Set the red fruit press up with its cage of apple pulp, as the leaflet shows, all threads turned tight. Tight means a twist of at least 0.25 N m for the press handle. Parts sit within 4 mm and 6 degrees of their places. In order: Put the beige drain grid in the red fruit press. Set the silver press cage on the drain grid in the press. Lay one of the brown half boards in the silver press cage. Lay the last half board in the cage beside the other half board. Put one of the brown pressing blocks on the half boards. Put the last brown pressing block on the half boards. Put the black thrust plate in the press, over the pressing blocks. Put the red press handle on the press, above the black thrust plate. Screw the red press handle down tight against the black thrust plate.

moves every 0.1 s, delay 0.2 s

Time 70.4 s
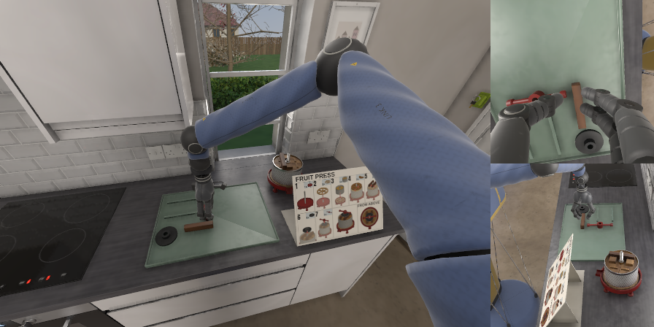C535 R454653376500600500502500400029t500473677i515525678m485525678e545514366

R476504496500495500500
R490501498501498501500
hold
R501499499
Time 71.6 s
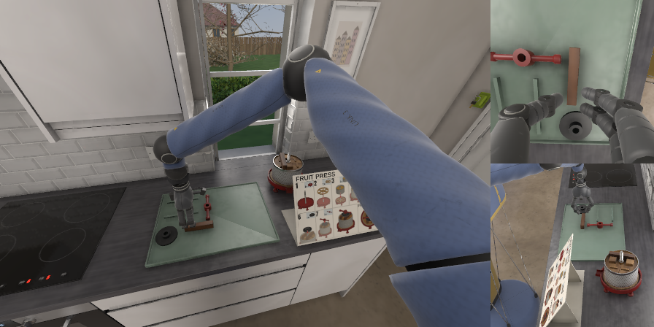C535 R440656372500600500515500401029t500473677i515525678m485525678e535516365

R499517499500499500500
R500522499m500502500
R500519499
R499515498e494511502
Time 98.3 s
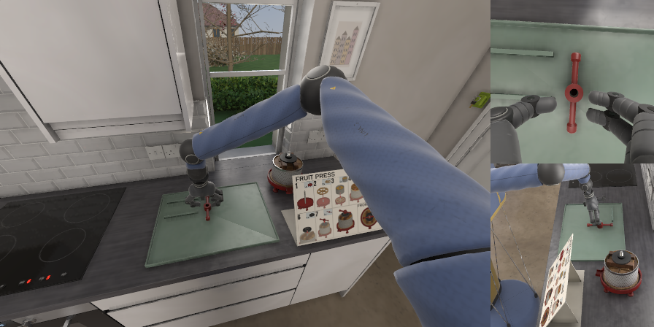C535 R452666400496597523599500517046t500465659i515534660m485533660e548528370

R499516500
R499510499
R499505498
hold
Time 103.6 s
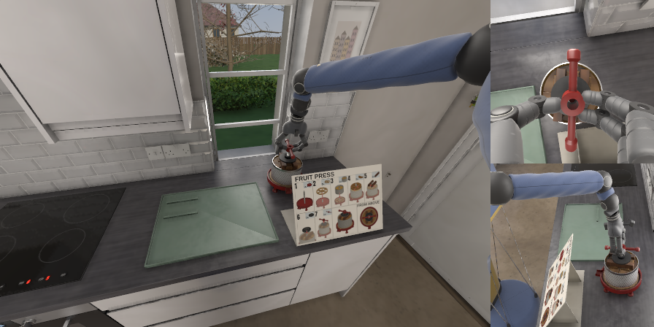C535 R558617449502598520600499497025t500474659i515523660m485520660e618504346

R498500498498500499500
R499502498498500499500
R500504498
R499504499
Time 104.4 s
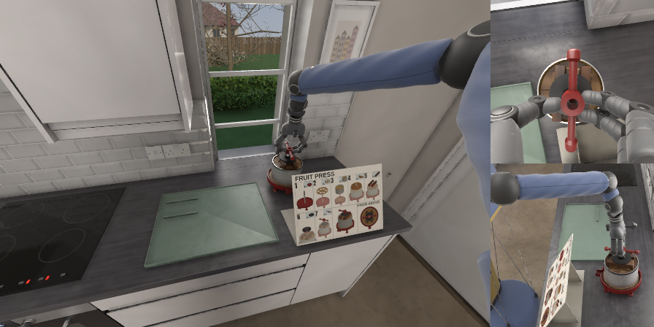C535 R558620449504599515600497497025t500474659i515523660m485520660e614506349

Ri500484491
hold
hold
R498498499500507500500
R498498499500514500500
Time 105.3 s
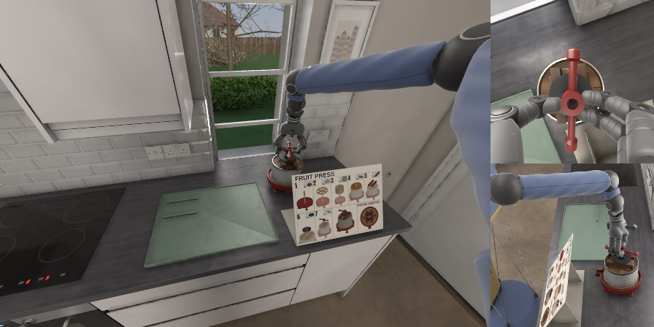C535 R558620448508599512594497465025t500474659i515523660m485519660e611508351

R497498501500549499500e476514515
R498498501500549499500e472503512
R498498501501549499500e468493509
R499498501501549499500e466490508
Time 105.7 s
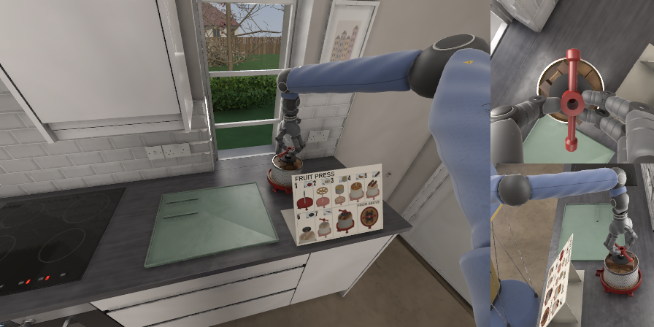C535 R557620449514599504549497413025t500474659i515523660m485520660e603511356

R499498501500548499500e469495508
R500498501500548499500e474501508
R500498501500549499500
R501498500500548499500e486511507
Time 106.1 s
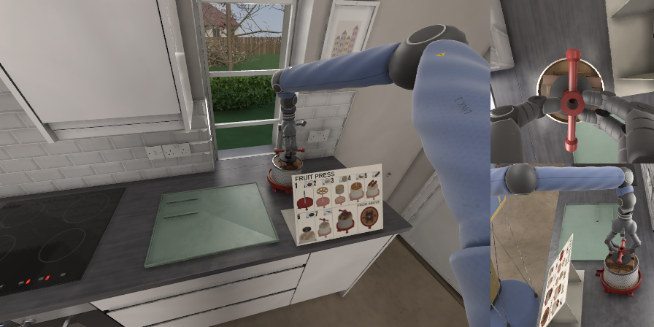C535 R558620449514599494479497402025t500474659i515523660m485520660e592508358

R501498500500545500500e487502504
R501498500501540499500e486495502
R501498499500531499500e489499502
R500498499500521500500
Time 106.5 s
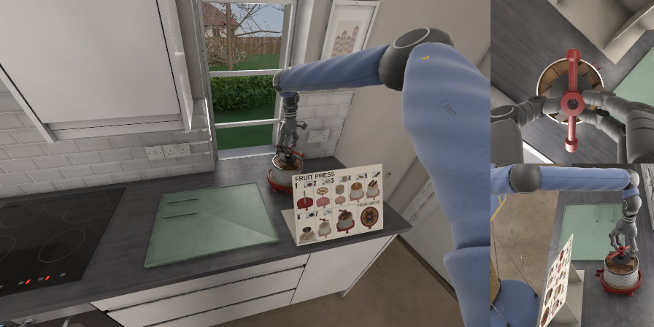C535 R558620449507599487423497436025t500474659i515523660m485520660e589508359

R500498499500511500500
hold
hold
R499499499t500516493i500485494m500488495
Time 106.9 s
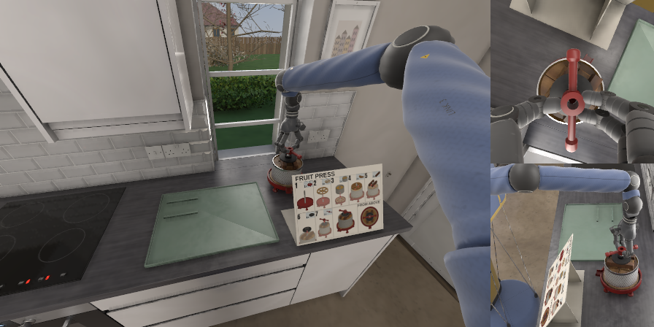C535 R558620450505599486412497453025t500474659i515523660m485520660e589508359

Rt500505503i500496503m500495501
Rt500482519i500520518m500524519
Rt500450521i500551520m500549521
Rt500440512i500556513m500563513
R499499498t500454500i500547500
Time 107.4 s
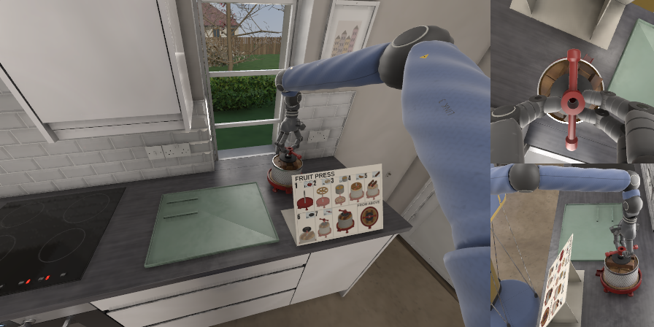C535 R558620450505599486412498453043t500466671i515533672m485530672e589508360

Rt500477496
Rt500490498m500511498
Ri500504499m500508498
R499497496m500505499
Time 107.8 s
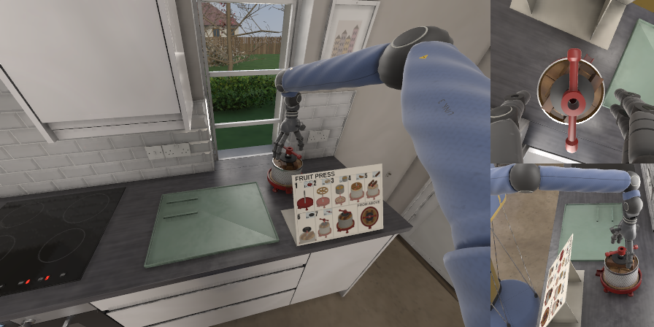C535 R558620450505599486412498452152t500410677i515588678m485584679e589508359

R497492487502500501500
R494487476505500502500
R489489466507500502500e543487480
R483494460507500503500e541491481
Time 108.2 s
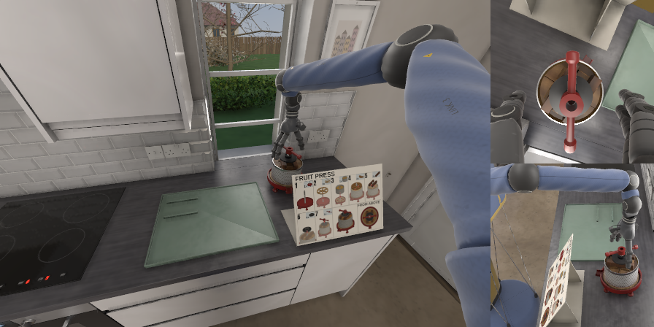C535 R557619446504599488412498452152t500407677i515591678m485590678e598505355

R477498459506500503500
R471498463505500503500
R460500471503500502500
R452500483t500501500e482502509
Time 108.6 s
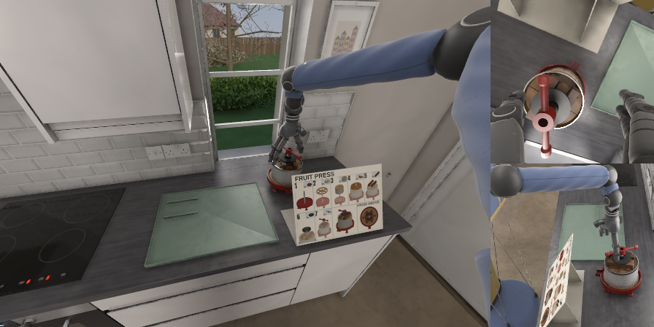C535 R549617431501600499412500452152t500407677i515591678m485590678e612501348

R448500502e464503517
R453499521t500502500e455507521
R469500538t500502500e454510521
R489500547t500502500
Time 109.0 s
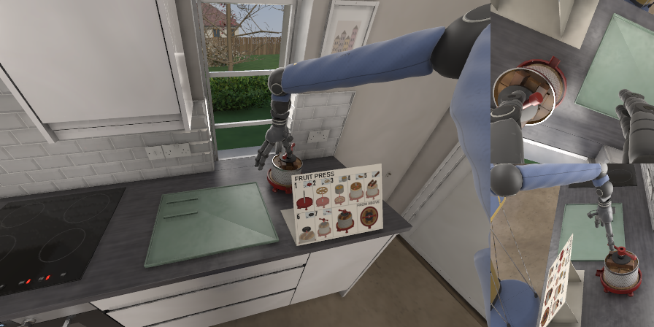C535 R530617428500600501412501452152t500407677i515591678m485590678e600501353

R513499547t500501500
R531499538
R545498520t500498500
R550499500e528500492
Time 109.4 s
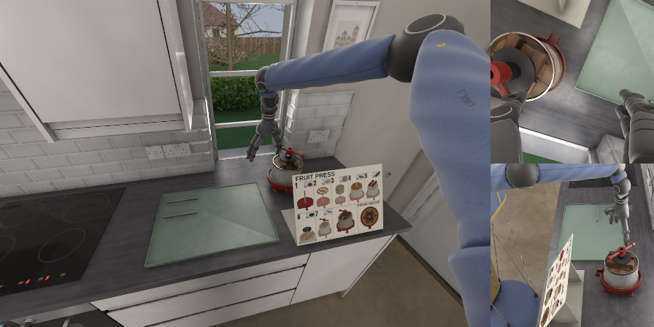C535 R530618447500600499412500452152t500410677i515591678m485590678e590505358

R545499478t500497499
R532498461
R512498451t500498499
R491498449
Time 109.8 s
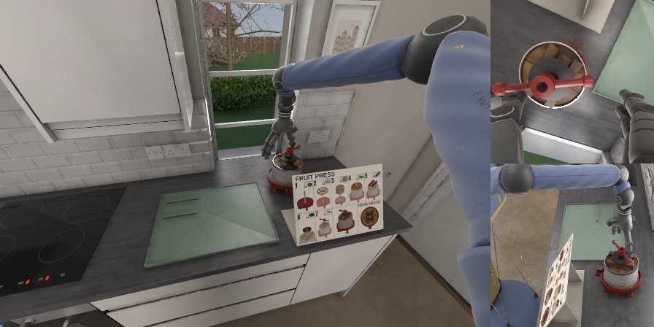C535 R548618444500600500412500452152t500409677i515591678m485590678e607503351

R469499459e503497497
R455500474e483498507
R447500495e466502517
R451500514t500502501e457506521
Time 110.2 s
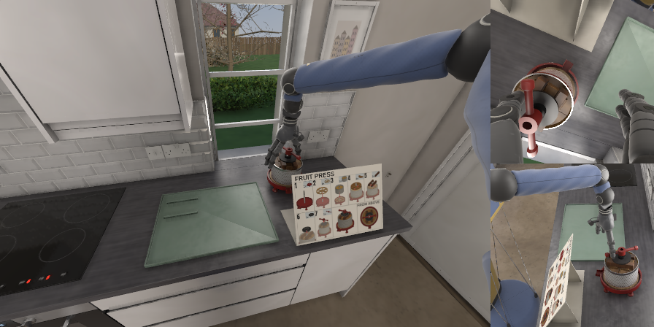C535 R542618427500600501412501452152t500406676i515591678m485590678e610501349

R464500534
R482500545t500502501
R504499548t500502501
R524499542
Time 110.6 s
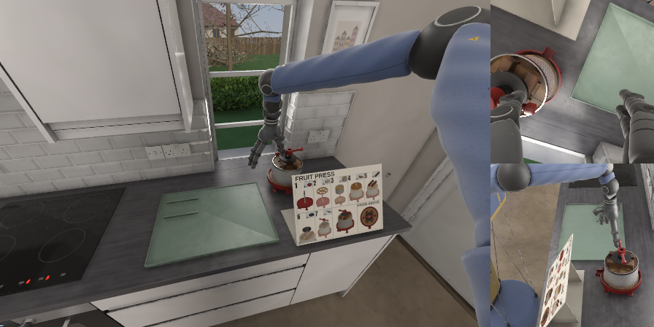C535 R526619436500600500412500452152t500407676i515591678m485590678e593503357

R542498527e503506502
R549499507e521501495
R548498485t500498499
R538498467
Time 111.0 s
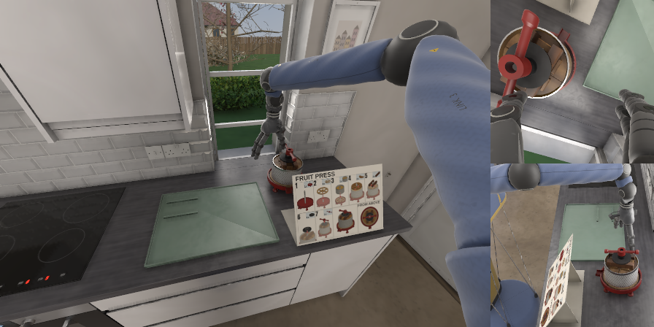C535 R538619450500600499412500452152t500410678i515591678m485590678e594505356

R520498453t500498499
R499499448t500498499e531495484
R475499455e510496493
R459499467e491499504
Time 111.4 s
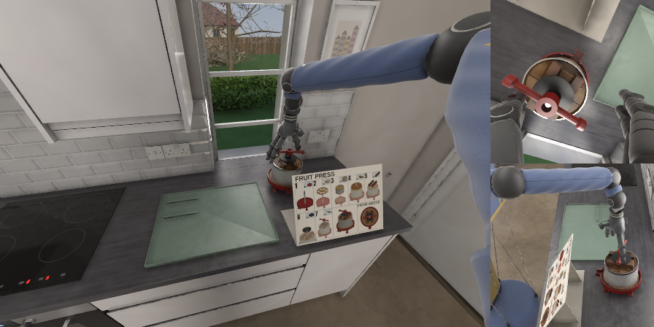C535 R550619436500600501412500452152t500408677i515591678m485590678e612502348

R449500487t500501501e473503514
R449500508t500502501e460505520
R458501528t500503501
R474499542t500503501
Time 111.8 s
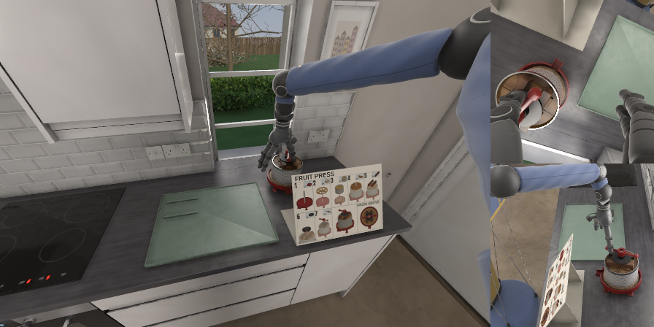C535 R533619427500600501412501452152t500405676i515591678m485590678e603501352

R497499548
R517499545t500501500
R537499533e496508504
R547499515e514503497
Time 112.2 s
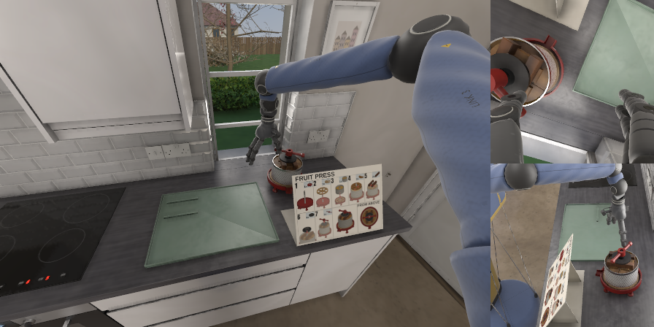C535 R527620444500600499412500452152t500409677i515591678m485590678e590506358

R550498493t500497499e534499489
R542498472e544496484
R526498456
R506498449t500498500
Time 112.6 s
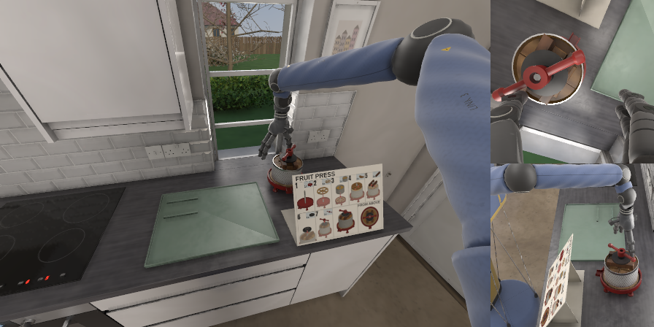C535 R544620449500600500412499452152t500410677i515591678m485590678e597505355

R483499452t500499500
R464499462e498498500
R451500480e477500511
R448500500t500502501e463503518
